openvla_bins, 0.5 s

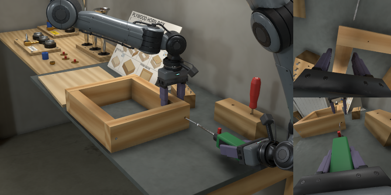R 243 143 1087, -51 0 86, 84 -20 50, 46. L 89 13 1317, 0 92 40, -84 22 -49, 58. Base. Camera 612, 0 -92 -40

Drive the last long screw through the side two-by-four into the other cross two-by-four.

128 128 128 128 128 128 99 128 144 135 128 129 129 158 128 128 128
